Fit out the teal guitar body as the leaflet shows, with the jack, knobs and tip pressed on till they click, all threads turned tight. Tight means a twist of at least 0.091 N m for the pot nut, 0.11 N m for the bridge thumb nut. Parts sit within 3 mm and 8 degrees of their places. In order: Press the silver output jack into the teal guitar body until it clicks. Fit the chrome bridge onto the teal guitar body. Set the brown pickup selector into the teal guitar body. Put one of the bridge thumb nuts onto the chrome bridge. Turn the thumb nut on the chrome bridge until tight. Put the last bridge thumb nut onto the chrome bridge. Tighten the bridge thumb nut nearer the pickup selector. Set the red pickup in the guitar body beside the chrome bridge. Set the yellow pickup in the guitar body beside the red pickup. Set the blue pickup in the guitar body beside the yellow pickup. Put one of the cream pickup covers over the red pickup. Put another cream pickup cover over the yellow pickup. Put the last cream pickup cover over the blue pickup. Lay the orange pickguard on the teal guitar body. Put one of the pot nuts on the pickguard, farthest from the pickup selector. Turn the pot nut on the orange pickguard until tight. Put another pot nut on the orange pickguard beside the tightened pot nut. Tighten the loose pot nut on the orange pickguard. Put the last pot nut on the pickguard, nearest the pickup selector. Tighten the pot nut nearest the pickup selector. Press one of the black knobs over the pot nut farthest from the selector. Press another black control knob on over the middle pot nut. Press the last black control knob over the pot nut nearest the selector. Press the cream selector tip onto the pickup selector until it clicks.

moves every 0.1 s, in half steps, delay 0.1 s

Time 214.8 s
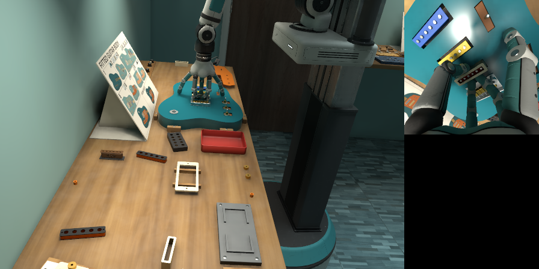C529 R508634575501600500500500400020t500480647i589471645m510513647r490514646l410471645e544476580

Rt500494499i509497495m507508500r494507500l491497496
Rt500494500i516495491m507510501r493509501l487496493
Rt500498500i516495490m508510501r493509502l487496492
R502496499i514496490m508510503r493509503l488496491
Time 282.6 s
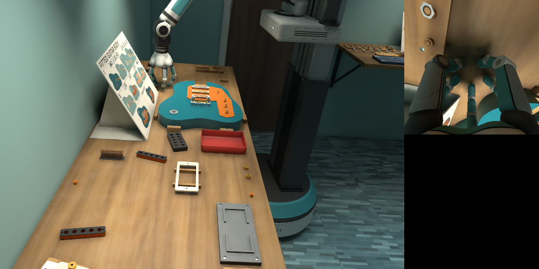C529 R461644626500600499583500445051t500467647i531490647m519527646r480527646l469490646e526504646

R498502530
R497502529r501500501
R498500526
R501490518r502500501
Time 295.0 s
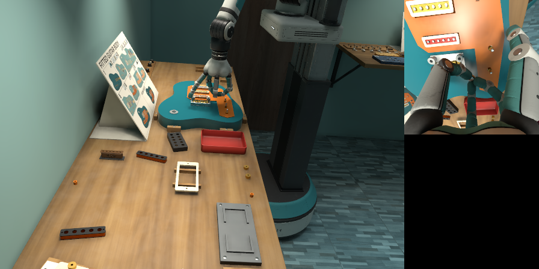C529 R526626554500600501551501414010t500487633i593470643m507510632r492511633l406469643e564486608

R551510431497502499500
R535514456
R520512478
R509504491
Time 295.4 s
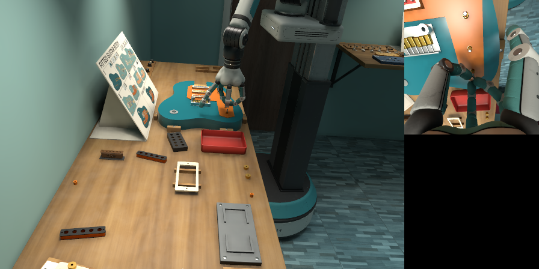C529 R534629542500600500551500414010t500487633i593470643m507510632r492511633l406469643e568491603

hold
Rm498499500r503495496
hold
R499504503
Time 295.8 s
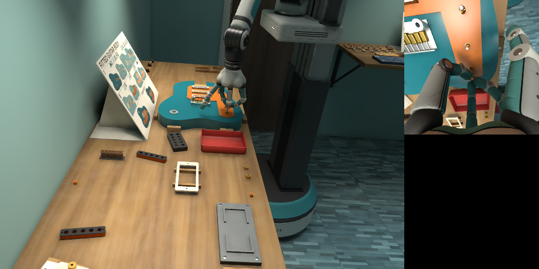C529 R534630542500600500551500414010t500487633i593470643m507510633r492511633l406469643e568491602

R499514503
R501518502t500503497i501500500r503496496
R501514502t500503498i503499499m499500499r503496497l498499498
R501508502500500500500i504498498l496499498
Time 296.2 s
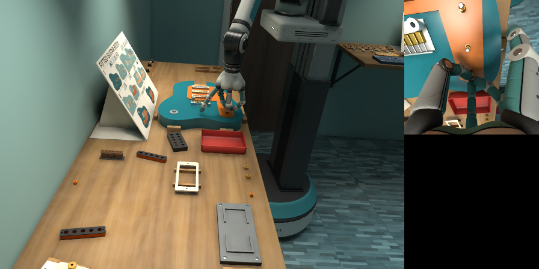C529 R533633542500600500551500414010t500487633i594470642m507510633r492511633l406469643e567493602

R502506504i504499498l496499497
R502504504t500502498i503499498m500498498r503497497l496499498
Ri503499498l497499498
Ri503499498l497499498
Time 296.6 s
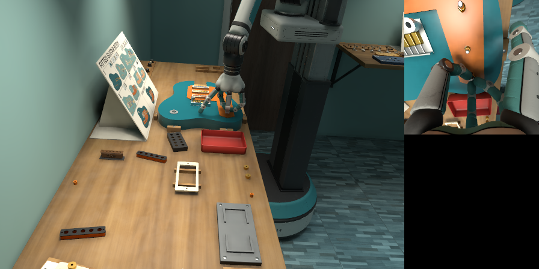C529 R533634542501600500551500414010t500487633i598468640m507510633r492511633l401468640e567494601

R503498501m499499499
Rt500503498r502496497
Rt500501499i500500501r501498498
Rt500499500m500499500r501500500l501500501
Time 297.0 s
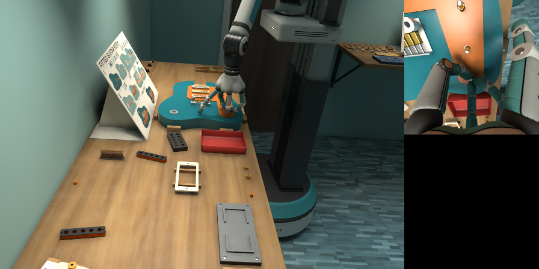C529 R534634542500600500551500414010t500487633i601467639m507510632r492511633l399467639e567494601

Rm501500500r500501500
Rt500499500m501501500r499501500
Rt500497500i500500499m502504500r498503500l496499497
Rt500494500i504499497m504506500r496505500l492497494
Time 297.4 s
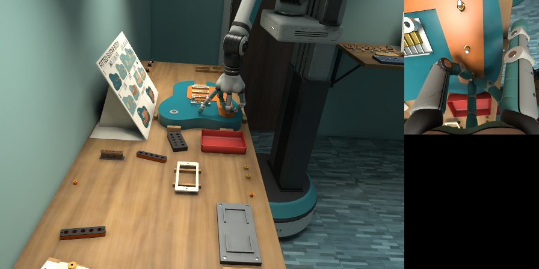C529 R534634542500600500551500414012t500486633i600467640m508510632r492512633l400467640e567494601

Ri511496491l490497492
Ri512496490l492498493
Rr499501500l495498495
Rm500501500l497499497
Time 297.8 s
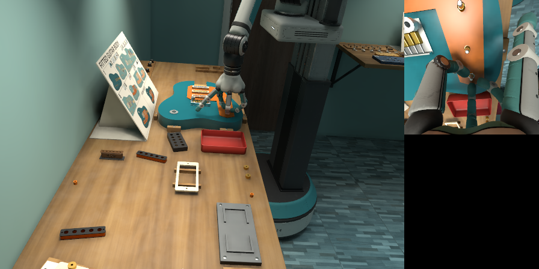C529 R534634542500600500551500414024t500480633i608465634m512515632r489516633l390464632e567494601

R501488502l498499498
R501470502i504499496
R501458502
R502458504
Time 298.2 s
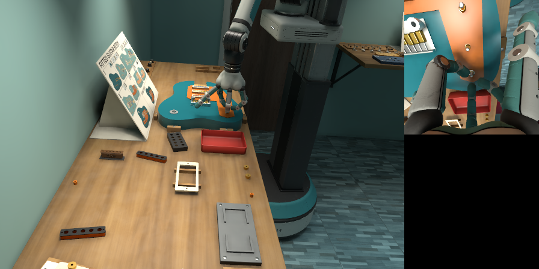C529 R533631542500600500551500414024t500480633i609465633m511516632r488516633l388463629e567493602

R502468504
R501484502
R501494502
hold
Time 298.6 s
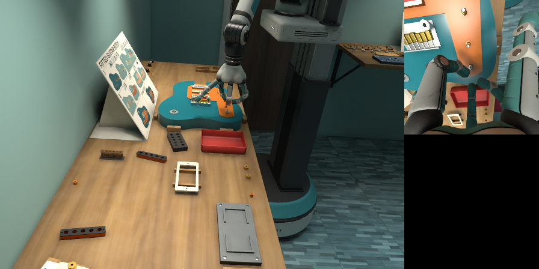C529 R533626542500600500551500414024t500480633i608465633m511516632r488516633l388463629e568489604

hold
B503500500
B512498500
B521497500
B524497500
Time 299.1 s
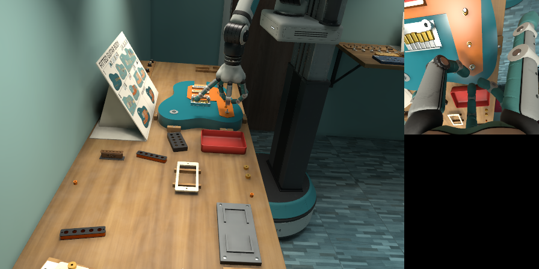C529 R531625542500600500551500414024t500480633i608465633m511516632r488516633l388463629e564489604

B518498500
hold
hold
hold
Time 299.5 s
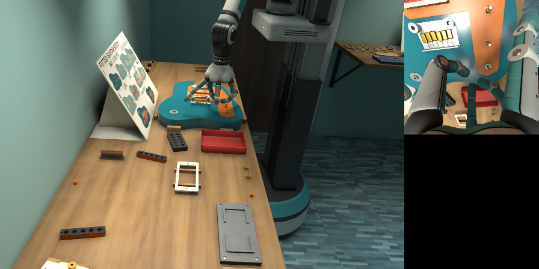C529 R524626542501600500551499414024t500480633i608465633m511516632r488516633l388463629e559489604

hold
hold
hold
hold
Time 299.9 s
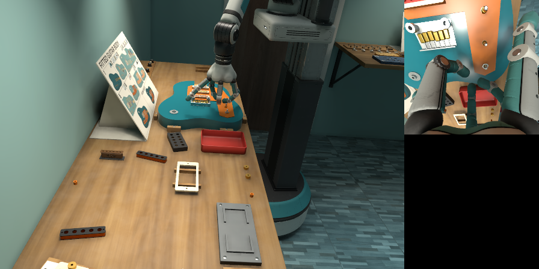C529 R525626542500600500551500414024t500480633i608465633m511516632r488516633l388463629e559489604

hold
hold
Rt500493506i501499500m504506506r496505506l502501503
Rt500476513i493502505m516522515r484522515l511504509
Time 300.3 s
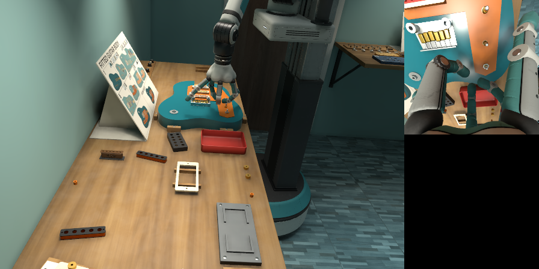C529 R524626542500600500551500414024t500480633i608465633m511516632r488516633l388463629e559489604

Rt500452515i483505510m530541516r470541516l520507514
Rt500442508i480507512m535548508r465548507l523507514
Ri484505508m526535499r474536499l517505509
Rt500476497m514519496r486519496
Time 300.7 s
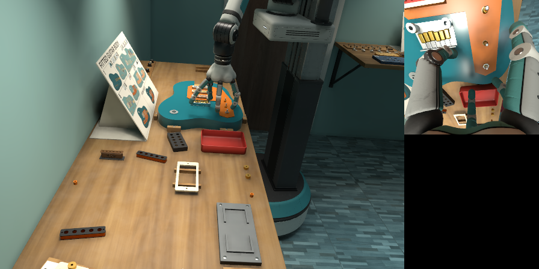C529 R524626542500600500551500414117t500434650i594469642m539554651r461554651l405469642e559489604

Ri496501502
hold
Rt500504499i497501500m500500499r500500499l502501500
R508498502t500510499i494502500m497496499r502496499l505502500
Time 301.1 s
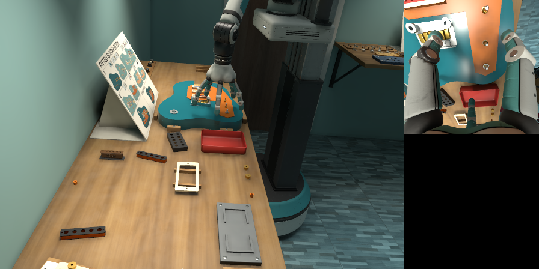C529 R524626542500600500551500414159t500410647i586472646m552572647r448572647l414472646e559489604

R513498502t500512500i492503500m495494500r504494500l508503500
R514498501500494500500t500510500i491503500m494492500r505492500l509503500
R514496501500488500500t500507500i490503500m494492500r506492500l510503500
R512496500500480500500t500505500i490503500m494491500r506492500l510503500
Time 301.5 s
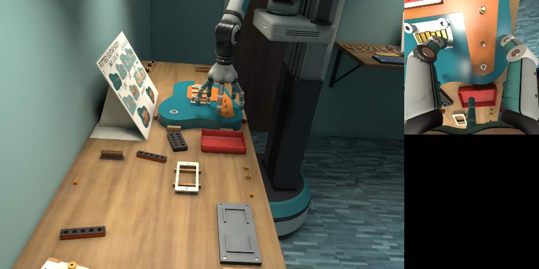C529 R526626542500600500552500415145t500423647i577475647m547566647r452566647l423475647e560488604

R508498502500474500500t500504500i490503500m494492500r506492500l510503500
R508498502500468500500t500504500i490503500m494491500r507491500l510504500
R508498502498464501500t500505500i489504500m494491500r507491500l511504500
R507496501498460501500t500507500i489504500m493491500r507491500l511504500
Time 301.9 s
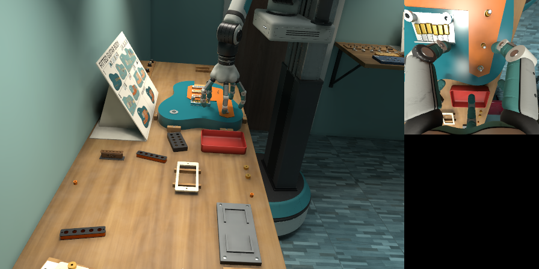C529 R528626542501600500567500425123t500429647i564479647m540555647r460556647l435479647e561488604

R505498502500460500500t500508500i489504500m493491500r506491500l511503500
R505498502500460500500t500508500i489503500m493491500r507491500l511503500
R506498503500460500500t500508500i489503500m493490500r507491500l511503500
R506496503500460500500t500508500i489504500m493490500r507490500l511504500
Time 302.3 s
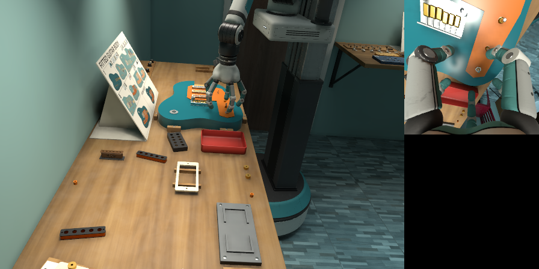C529 R529626542501600500586499448099t500438647i551483647m532544647r468545647l448483647e561488604

R505496502500460500500t500509500i489504500m493490500r507490500l511504500
R505498502498458501500t500510500i489504500m493490500r507490500l511504500
R505498502498458501500t500510500i489504500m493491500r507490500l512504500
R505498502500460500500t500511500i489504500m493491500r507491500l512504500
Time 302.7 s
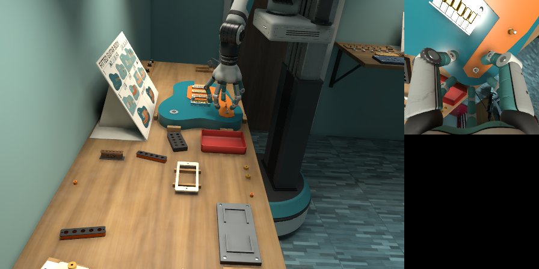C529 R530626542500600500597499476072t500449647i538488647m524533647r476533647l461488647e562487604

R505498502501460502500t500511500i488504500m493491500r507491500l512504500
R505498502501460502500t500511500i488503500m493490500r507490500l511503500
R508496502500460500500t500511500i489503500m493490500r507490500l511503500
R508498502500460500500t500511499i494502499m497495499r504495499l506502499
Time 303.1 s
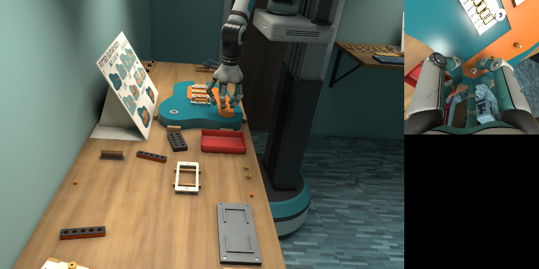C529 R531626542500600500599500510042t500465647i523492647m515520647r485521647l476492647e563487603

R505498502500460500500t500511499i495502499m497496499r503495499l505502499
R505498502500458500500t500511500
R505498502498458501500t500502499i495502498m497496498r503495498l505502498
R508498502498462501500t500510494i482506490m489484490r511485490l518506490
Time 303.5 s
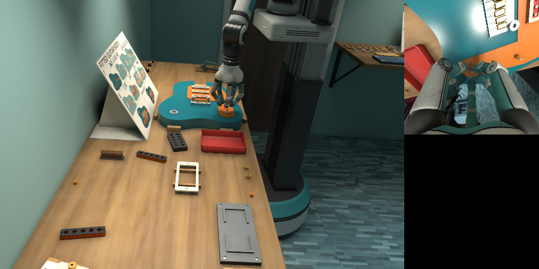C529 R532626542500600500593500536025t500477646i518494647m511516646r489516647l482494646e563487603

R508498502500464500500t500502500i501500500m500500501r500500501l500500501
R506498503500466500500m503504503r497504503
R506498503500470500500t500499503
R506498503500476500500t500504498i495502497m496495496r504495496l506502496
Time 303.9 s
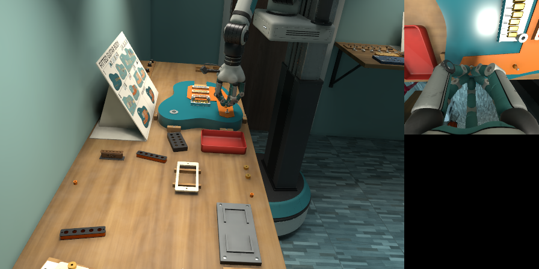C529 R533626542500600500578500562019t500481646i515495645m509513646r490513646l485495646e564486603

R505498502500480500500t500501500i501499501m501501500r499501500l499500500
R504498503500484500500
R504498503500490500500
R502498504500494500500r499502501l497499501
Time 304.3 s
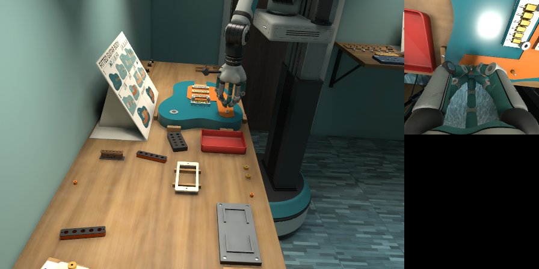C529 R534626542500600500569500572017t500482646i515495646m509513645r491513645l486495645e564486603

R501498502
hold
hold
R501512502
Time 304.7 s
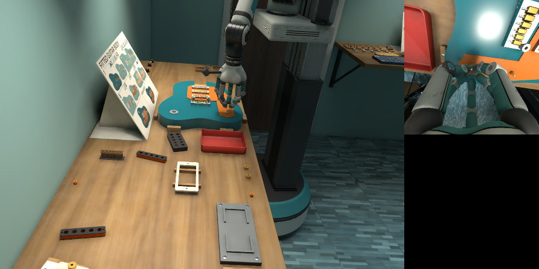C529 R534626542500600500567500574020t500482646i517494646m511514646r490514646l483494646e564486603

R501528502
R501534502
R498530501
R499516503
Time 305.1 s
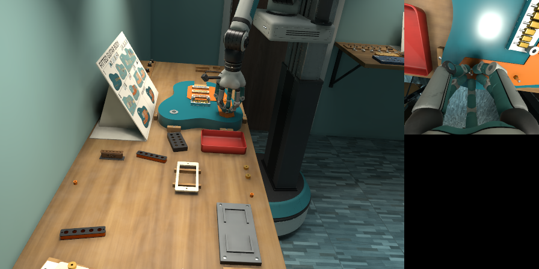C529 R533632542500600500567500574020t500482646i517494646m511514646r490514646l483494646e563491601

R501504502
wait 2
Rt500501500i499501500m500499500r500499500l501500500
R502498504t500504500i496502500m498497500r502497500l504501500
hold
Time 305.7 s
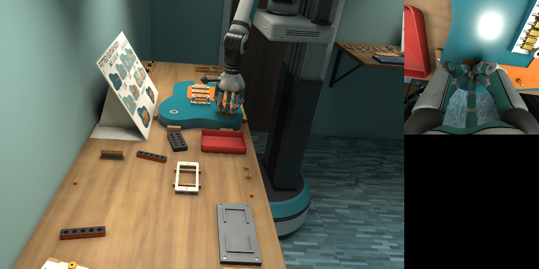C529 R533633542500600500567500574018t500483646i516495647m510514646r490514646l484495647e562491600

Rt500504500i495501500m497497500r503496500l505502500
Rt500504500i495501500m497497500r503496500l505502500
Rt500504500i495501500m497497500r503496500l503501500
Rt500505500i500500499m497496500r500500499l500500499
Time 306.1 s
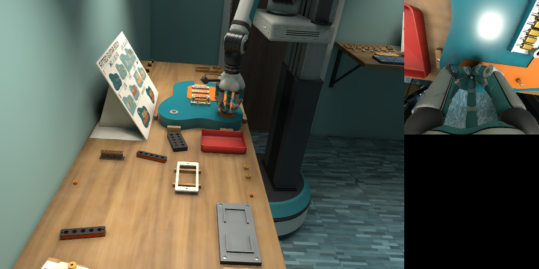C529 R533633542500600500567500574011t500487647i512496647m508511647r492511647l487496647e562491600

Rt500502498i496501497m498497498r503496497l505502497
Rt500504497i491503495m496494495r506492495l510503495
Rt500505496i491503495r506492495
Rr505493496l508503496
Rm496496497
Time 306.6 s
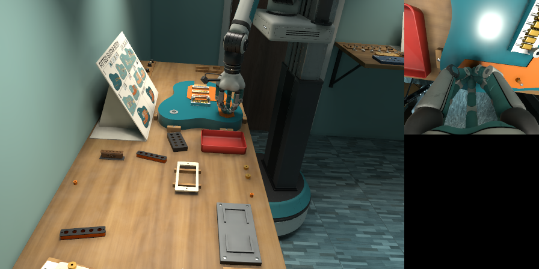C529 R533633542500600500567500574005t500489646i510497646m506508645r494508646l490497646e562491601

R501504502i492502496m496495497r504494496l507503496
Rt500504498i491502495m496494496r505493495l508503495
Rt500505497i490503494m495493495r506492494l509503494
R502506504m494492494r506491494l510503494
R502506504500508500500
R501506502500544500500
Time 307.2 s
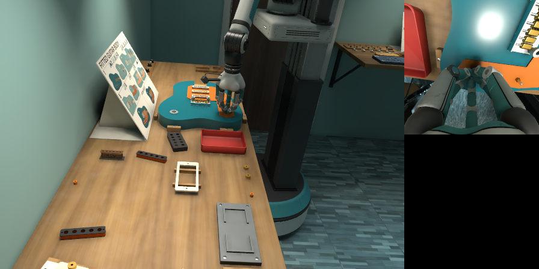C529 R533633542500600500568500573003t500491645i509498645m506508645r495508645l491497645e562491601

R501506502500582500500i489503494
R502506504500602500500
R502506504500608500500
R502506504500608500500
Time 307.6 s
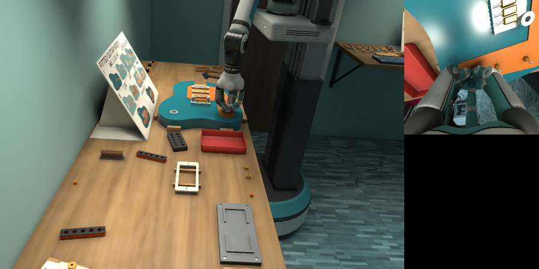C529 R533633542500600500597500524003t500491645i509498645m506508645r495508645l491497645e562491600

R502506504500608500500
R502506504500608500500
R502506504500608500500
R502506504500606500500
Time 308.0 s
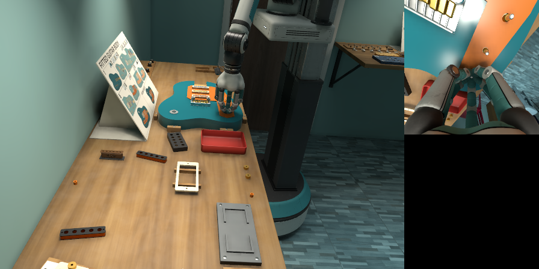C529 R533633542500600500580500440003t500491645i509497645m506508645r495508645l491497645e562491600

R501506502500606500500
R501506502500608500500
R502506504500608500500
R502506504500608500500
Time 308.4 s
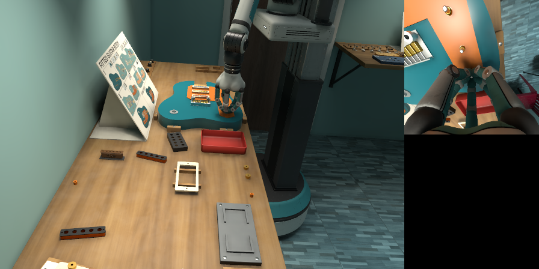C529 R533633542500600500515500401003t500491645i508497645m506508645r495508645l491497646e562491600

R502506504500608500500
R502506504500608500500
R502506504500606500500
R502506504500606500500
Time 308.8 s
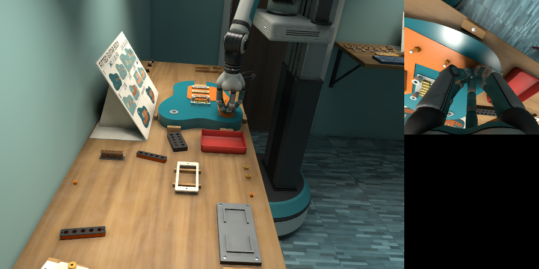C529 R533633542500600500449500414003t500491645i508497645m506508645r495508645l491497646e562491600

R502506504500608500500
R501506502500608500500
R501506502500608500500
R502506504500608500500
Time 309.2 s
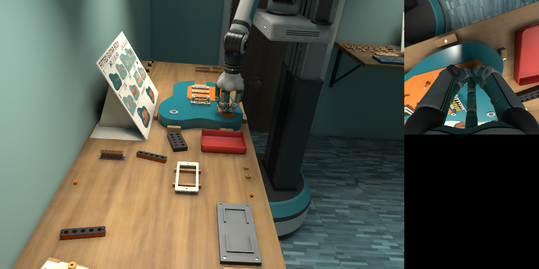C529 R533633542500600500401500484003t500491645i508497645m506508645r494508646l491497646e562492600

R502506504498608501500
R502506504498606501500
R501506502500606500500
R501506502499608498500
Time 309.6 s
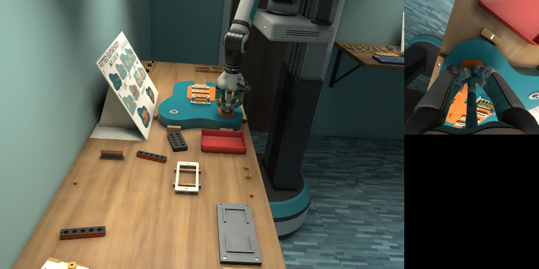C529 R533633542499600500413499549003t500491644i508497646m506508645r494508646l491497646e563491600

R501506502498608501500
R502506504498608501500
R501506502500608500500
R501506502500608500500
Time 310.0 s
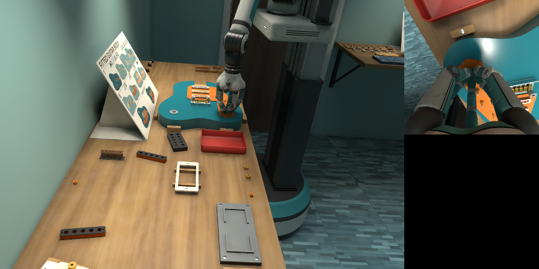C529 R533633542500600500473500596003t500491644i508497646m506508645r495508646l491497646e563491600

R501506502500598500500
R501506502498560501500
hold
hold
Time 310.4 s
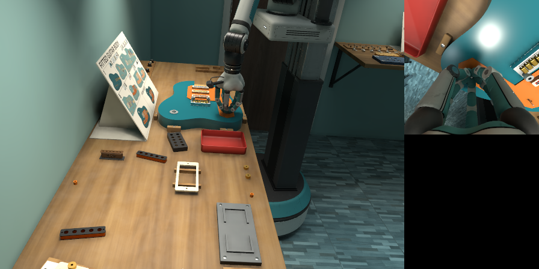C529 R533633542500600500528500596003t500491644i508497646m506508645r495508646l491497646e562491600

R501504502
R501500502t500503498i492503495m496494496r505493495l508503495
R501496502500494500500t500498500i499500498m499499499r501499498l502501498
R501496502500456500500t500493502i506498500m503505501r496504500l495498500
R501496502500416500500t500492502i508497501m505506502r495506501l492498501
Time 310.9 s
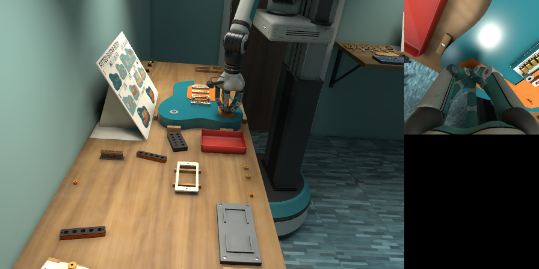C529 R533633542500600501523500597005t500490645i509497645m506508645r494508645l491497645e563491600

R502496504500396500500i508497502m505507502r495507502l492497502
R502498504500392500500i504499501m503503501r498504501l495499501
R502498504500390500500m501501500
R501498502500390500500
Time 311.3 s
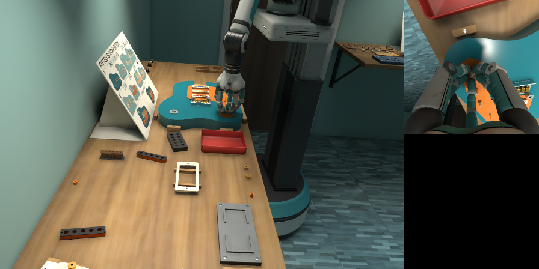C529 R533633542500600500442499581020t500483646i516495646m511514647r490515646l483495646e563491601

R501498502500392500500
R501498502500392500500l501500500
R502498504500392500500
R501498502500390500500
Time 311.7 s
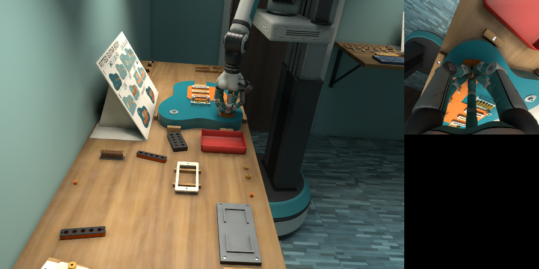C529 R533633542499600500401499515020t500482646i516495646m511514647r490515646l483495646e563491601

R501498502500390500500
R501500502500392500500
R502500504500392500500
R501498502500392500500
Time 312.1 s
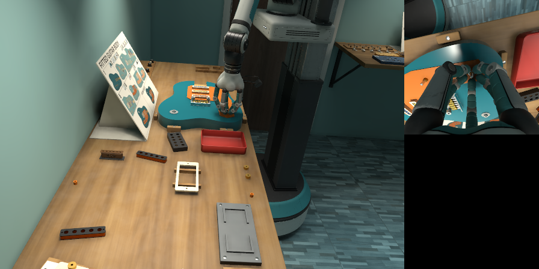C529 R533633542500600500415500447020t500482646i516495646m511514647r490515646l484495646e563491601

R501498502500392500500
R503498501500390500500
R504498503501390502500
R501498502501392502500
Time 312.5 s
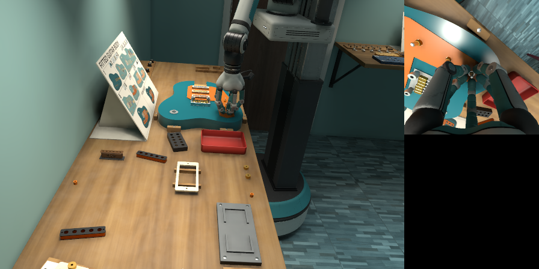C529 R533633542500600500489500401020t500482646i516495646m511514647r490515646l484495646e562491601

R501498502500392500500
R501498502500392500500
R502498504500392500500
R502498504501390502500
